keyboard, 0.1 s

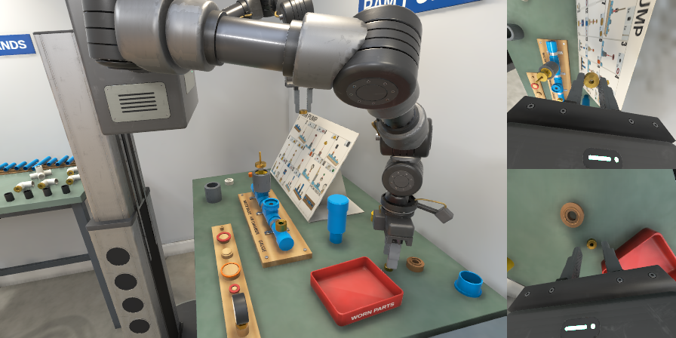R 290 454 522, 0 100 0, -28 0 -96, 37. L 153 177 928, 0 100 1, 100 -1 3, 27. Base. Camera 491, -2 38 92, 100 6 0

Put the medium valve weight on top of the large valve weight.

L> a19 f5 s14 e1 x3
